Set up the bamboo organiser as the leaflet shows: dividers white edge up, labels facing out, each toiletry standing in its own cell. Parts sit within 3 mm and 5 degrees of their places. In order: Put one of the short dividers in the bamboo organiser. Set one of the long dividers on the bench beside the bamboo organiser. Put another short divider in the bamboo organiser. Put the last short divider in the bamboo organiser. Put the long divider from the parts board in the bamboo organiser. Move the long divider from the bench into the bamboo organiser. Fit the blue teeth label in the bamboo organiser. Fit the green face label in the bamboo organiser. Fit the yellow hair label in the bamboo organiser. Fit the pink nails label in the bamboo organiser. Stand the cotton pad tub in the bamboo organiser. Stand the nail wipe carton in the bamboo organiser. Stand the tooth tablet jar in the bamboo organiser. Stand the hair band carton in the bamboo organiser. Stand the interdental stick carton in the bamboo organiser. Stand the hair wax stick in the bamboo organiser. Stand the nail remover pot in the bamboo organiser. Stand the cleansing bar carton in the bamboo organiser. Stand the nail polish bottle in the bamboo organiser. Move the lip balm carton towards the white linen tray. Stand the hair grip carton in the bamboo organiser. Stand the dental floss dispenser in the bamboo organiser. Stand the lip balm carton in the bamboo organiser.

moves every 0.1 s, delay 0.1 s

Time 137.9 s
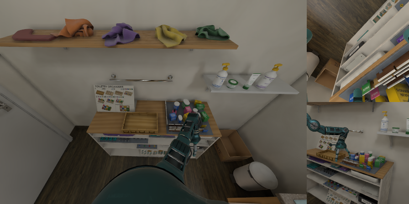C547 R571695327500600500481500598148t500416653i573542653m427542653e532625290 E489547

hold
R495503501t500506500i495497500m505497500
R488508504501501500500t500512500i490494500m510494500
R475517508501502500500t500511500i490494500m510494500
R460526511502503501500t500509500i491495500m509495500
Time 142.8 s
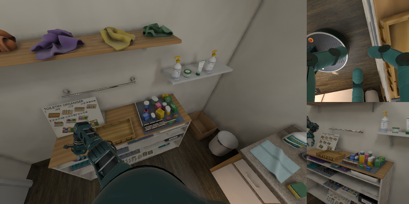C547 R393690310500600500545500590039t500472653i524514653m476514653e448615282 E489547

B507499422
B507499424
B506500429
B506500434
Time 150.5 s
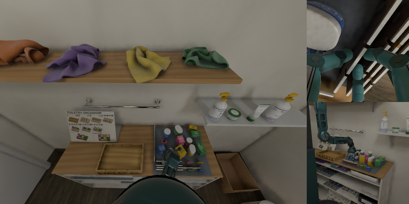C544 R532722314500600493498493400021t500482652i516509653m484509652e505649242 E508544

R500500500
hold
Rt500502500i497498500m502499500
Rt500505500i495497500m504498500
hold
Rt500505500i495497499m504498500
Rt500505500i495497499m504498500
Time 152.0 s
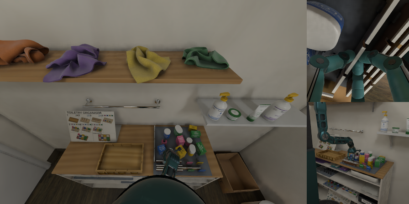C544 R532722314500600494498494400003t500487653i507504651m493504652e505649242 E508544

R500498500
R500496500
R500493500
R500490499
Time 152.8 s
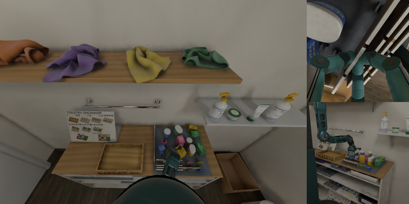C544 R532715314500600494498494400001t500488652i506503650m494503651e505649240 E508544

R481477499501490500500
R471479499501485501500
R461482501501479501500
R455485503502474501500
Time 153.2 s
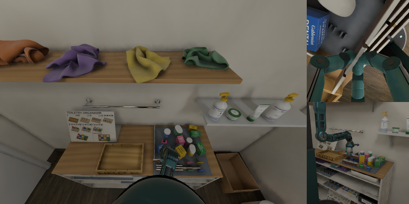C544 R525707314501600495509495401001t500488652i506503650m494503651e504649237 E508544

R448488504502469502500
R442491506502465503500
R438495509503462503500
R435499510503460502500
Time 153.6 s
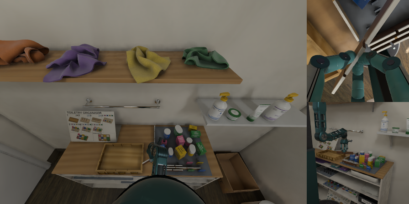C544 R501700316501600498555498417001t500488652i506503650m494503651e505649237 E508544

R434502510503458502500
R435505510503458502500
R437510510503460502500
R444515510502465502500
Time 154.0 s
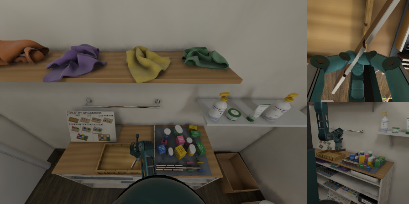C544 R477700319499600502590501457001t500488652i506503650m494503651e503649248 E508544

R464517507501477502500
R484516503501490502500
R496510501501497501500
R500503500
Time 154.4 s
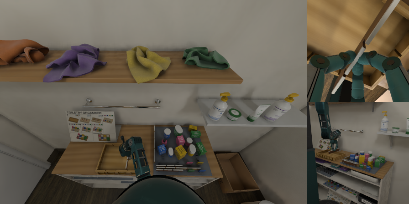C544 R457707322497600504600503499000t500488652i506503650m494503651e499647258 E508544

hold
hold
hold
hold
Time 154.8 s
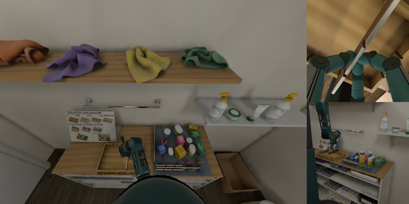C544 R456708323496600505600504500000t500488652i506503650m494503651e498647258 E508544

R501503500
R501506500
R501506500
R500504500
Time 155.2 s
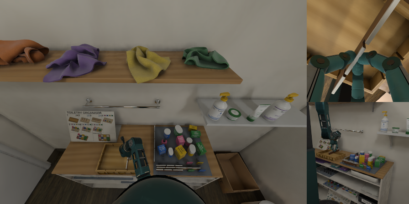C544 R457710323496600505600504500000t500488652i506503650m494503651e499647258 E508544

R500503500
R500503500
R500502500501500500500
R499501500
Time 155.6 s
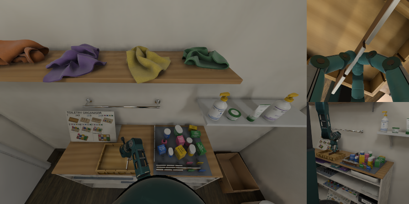C544 R457711323496600505600504500000t500488652i506503650m494503651e499647258 E508544

R499501500
R499501500
R500501500
R501501500
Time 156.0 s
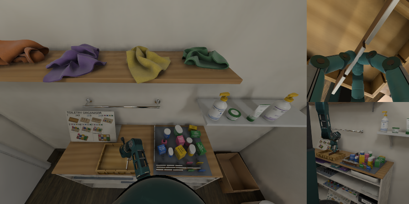C544 R456712323496600506600504500000t500488652i506503650m494503651e499647258 E508544

R502501500
R502501500
R501501500
R500501500
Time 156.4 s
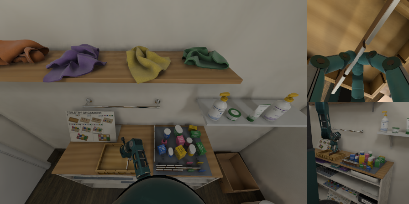C544 R457712323496600505600504500000t500488652i506503650m494503651e499647258 E508544

R499502499
R499502498501500500500
hold
hold
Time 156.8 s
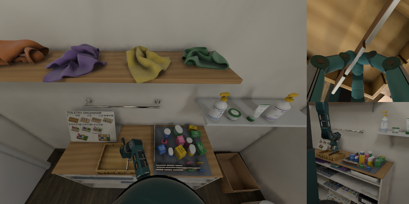C544 R457713322496600506600504500000t500488652i506503650m494503651e499647257 E508544

hold
R500501499
R500502499
R500502500499499500500
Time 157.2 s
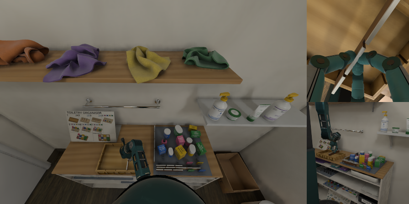C544 R457713322496600506600504500000t500488652i506503650m494503651e499647257 E508544

R500501500
R499501500
hold
R500501500
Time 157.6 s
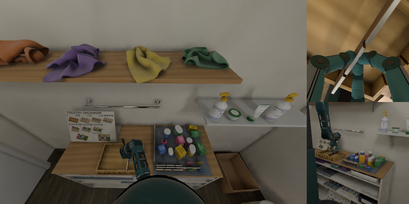C544 R456714322496600505600504501000t500488652i506503650m494503651e499647258 E508544

R501501500
R501501500500501500500
R501501500
hold
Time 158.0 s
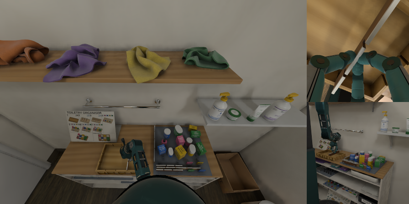C544 R457715322496600506600504500000t500488652i506503650m494503651e499647258 E508544

R500501500
R500503501499500500500
R500505501497500500500
R500508501
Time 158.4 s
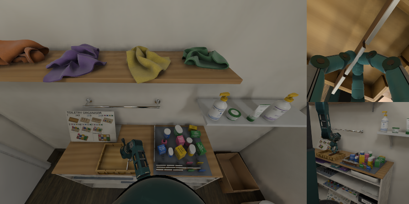C544 R457715322496600505600504500000t500488652i506503650m494503651e499647258 E508544

R500512501498500500500
R500512501
R500510501
R500507500
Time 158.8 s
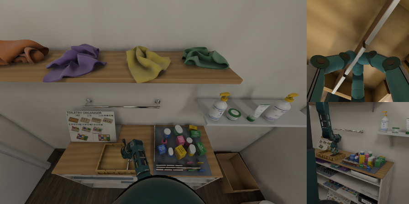C544 R457720322496600501600504500000t500488652i506503650m494503651e498646261 E508544

R500505500
hold
R500501500499500500500
hold
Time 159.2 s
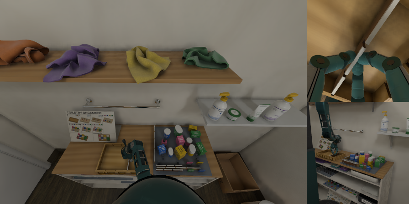C544 R457722323496600502600504500000t500488652i506503650m494503651e497646262 E508544

hold
Rt500503497i497498498m506497496
Rt500492499i507504501m494503500
Rt500493498
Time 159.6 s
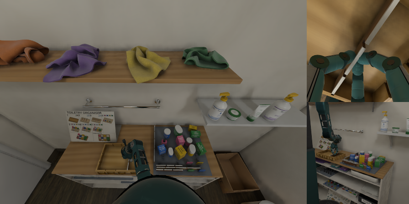C544 R457722323496600501600504500002t500486652i506504650m494503651e497646263 E508544

Rt500492498i508505502m493504501
R500500500t500497500i507504502m492504501
Rt500500502m492505502
Rm495503501
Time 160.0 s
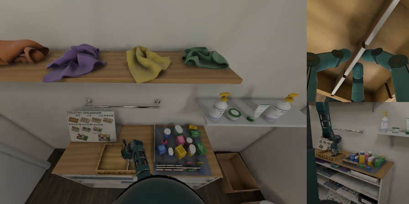C544 R457722323496600501600504500018t500479650i514508652m487507651e497646262 E508544

Rm498501501
hold
hold
R500489500
R500480500
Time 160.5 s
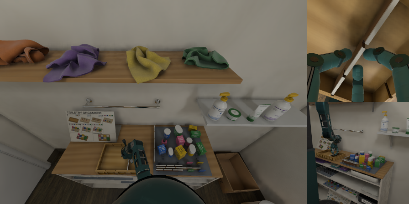C544 R457722323496600501600504500023t500480652i517510652m483510653e497646262 E508544

R500486500
R500496499
hold
R500500500
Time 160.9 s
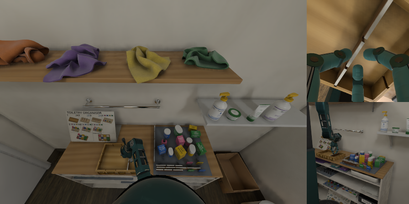C544 R457717323496600501600504500023t500480652i517510652m483510653e498646261 E508544

R501500500501499500500i499500500m501499500
R506498500503493500500t500501500
R514495498505485501500
R526492497509474500500
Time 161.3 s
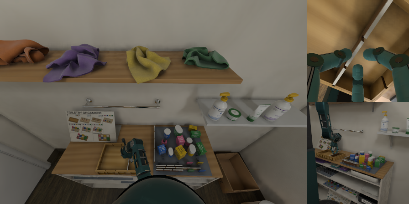C544 R458716322496600503600504504022t500480652i516509652m483510653e498646260 E508544

R536491496513464498500
R541493495515457496500
R543496494515455494500
R543499494515455492500
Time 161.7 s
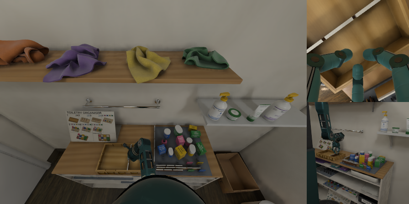C544 R472713321493598518585496552021t500481652i516509652m484509653e502648255 E508544

R543502494514455490500
R542503494513456488500
R542504494512458487500
R544503494510459486500
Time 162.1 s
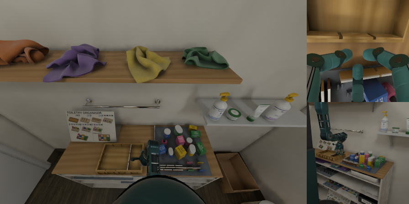C544 R490713319487593533533472590021t500481652i516509652m484509653e505648250 E508544

R545501494507459485500
R546498494506458485500
R547497493505458485500
R549497492504459486500
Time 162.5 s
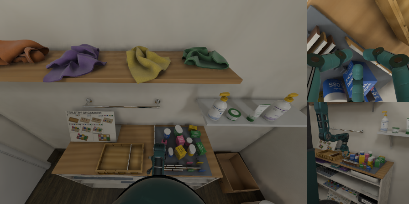C544 R509713316482592536468460586021t500481652i516509652m484509653e506649246 E508544

R550496492503459487500
R550496491502458488500
R550496492502458489500
R549496492502459490500
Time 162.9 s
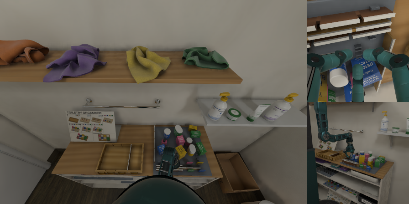C544 R530712312478593528418466547021t500481652i516509652m484509653e506649243 E508544

R547496492502461492500
R545497492502463494500
R544498493503464495500
R542500493503466496500
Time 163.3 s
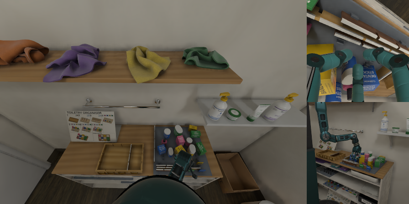C544 R550710308474595516404475492021t500481652i516509652m484509653e508649245 E508544

R537502493502470497500
R524508496501481498500
R510513498500492498500
R502509499
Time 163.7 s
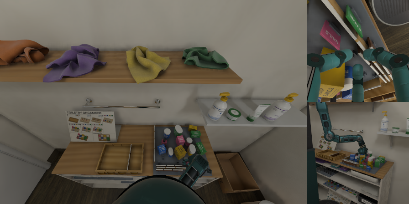C544 R565712305472596507415479452021t500481652i516509652m484509653e516648250 E508544

hold
R500500500500500500500
hold
R500500500
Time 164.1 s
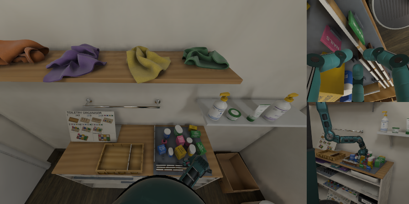C544 R566714305473596506416479450021t500481652i516509652m484509653e517648250 E508544

hold
hold
R500502500
R500505500
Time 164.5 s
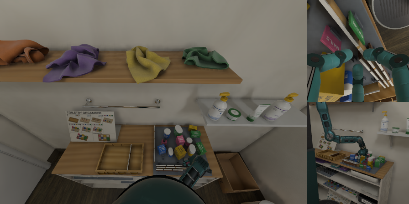C544 R566714305472596506416479450021t500481652i516509652m484509653e516648250 E508544

R501509500
R501513500
R500514500
R500514500
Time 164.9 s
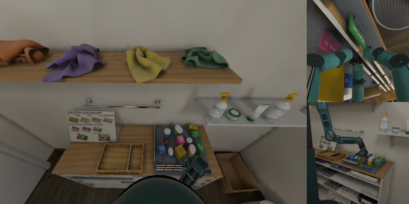C544 R566718305472596506416479450021t500481652i516509652m484509653e517647251 E508544

R500511500
R499507500
hold
hold
